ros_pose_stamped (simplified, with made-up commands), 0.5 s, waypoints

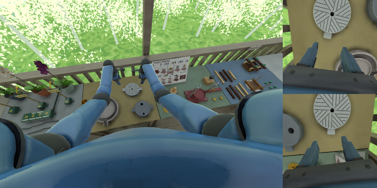R 635 -60 977, 1 17 -99, 98 17 4, 58. L 648 151 976, -1 -17 -99, -100 1 1, 58. Base. Camera 94 -7 1737, 45 -5 -89, -11 -99 0
right_pose: {position: {x: 0.6355, y: -0.0597, z: 0.9769}, orientation: {x: -0.640, y: -0.764, z: -0.067, w: 0.049}}
right_gripper: {position: 0.0580}
left_pose: {position: {x: 0.6476, y: 0.1513, z: 0.9760}, orientation: {x: 0.700, y: -0.709, z: 0.057, w: 0.062}}
left_gripper: {position: 0.0580}
base: {forward: 0.0000, left: 0.0000, turn_left: 0.000}

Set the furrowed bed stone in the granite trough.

right_pose: {position: {x: 0.6424, y: -0.0583, z: 0.8476}, orientation: {x: -0.722, y: -0.687, z: -0.064, w: 0.061}}
left_pose: {position: {x: 0.6534, y: 0.1443, z: 0.8482}, orientation: {x: 0.688, y: -0.720, z: 0.059, w: 0.064}}
base: {forward: 0.0001, left: -0.0001, turn_left: 0.000}
